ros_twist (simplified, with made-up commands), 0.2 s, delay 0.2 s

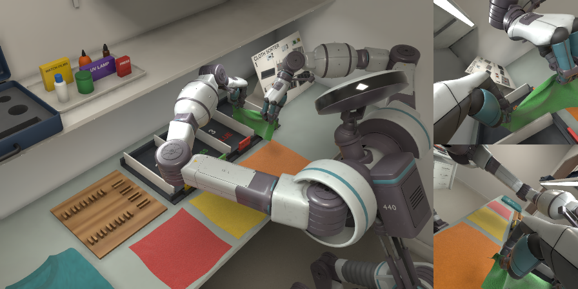R 574 -198 161, -1 18 -98, -4 98 18, 0, tips 23 45 151, 29 64 153, 5 56 153. L 745 -193 160, 0 -18 -98, -3 98 -18, 0, tips 19 -47 154, 30 -62 155, 5 -62 155. Base. Camera -192 963 1131, 53 -57 -63, -72 -69 2

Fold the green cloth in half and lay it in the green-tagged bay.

right_twist: {linear: {x: 0.000, y: 0.000, z: 0.000}, angular: {x: 0.00, y: 0.00, z: 0.00}}
right_gripper: {position: 0.000}
right_thumb: {thumb_x: 0.000, thumb_y: 0.000, thumb_z: 0.000}
right_index: {index_x: 0.000, index_y: 0.000, index_z: 0.000}
right_middle: {middle_x: 0.000, middle_y: 0.000, middle_z: 0.000}
left_twist: {linear: {x: 0.000, y: 0.000, z: 0.000}, angular: {x: 0.00, y: 0.00, z: 0.00}}
left_gripper: {position: 0.000}
left_thumb: {thumb_x: 0.000, thumb_y: 0.000, thumb_z: 0.000}
left_index: {index_x: 0.000, index_y: 0.000, index_z: 0.000}
left_middle: {middle_x: 0.000, middle_y: 0.000, middle_z: 0.000}
cmd_vel: {linear: {x: 0.000, y: 0.000}, angular: {z: 0.00}}
